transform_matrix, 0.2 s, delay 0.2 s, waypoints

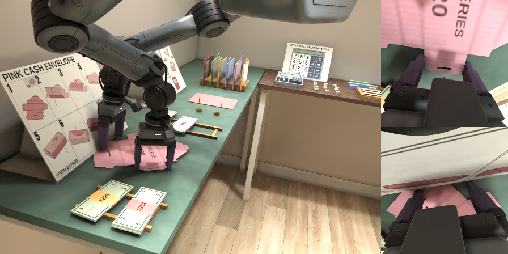R 504 40 22, 4 3 -100, 40 -92 -1, 94. L 297 55 15, 4 1 -100, -60 -80 -3, 80. Base. Camera -310 694 489, 56 -74 -37, -77 -63 9
right matrix: 0.915 0.401 0.044 0.504 0.400 -0.916 0.025 0.040 0.051 -0.005 -0.999 0.022; gripper: 0.094
left matrix: 0.799 -0.600 0.036 0.297 -0.601 -0.799 0.013 0.055 0.021 -0.032 -0.999 0.015; gripper: 0.080
base: 0.000 0.000 0.000

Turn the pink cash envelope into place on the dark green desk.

right matrix: 0.922 0.381 0.066 0.510 0.380 -0.925 0.025 0.043 0.070 0.001 -0.998 0.020
left matrix: 0.810 -0.586 0.005 0.286 -0.587 -0.810 0.009 0.047 -0.001 -0.010 -1.000 0.014; gripper: 0.071
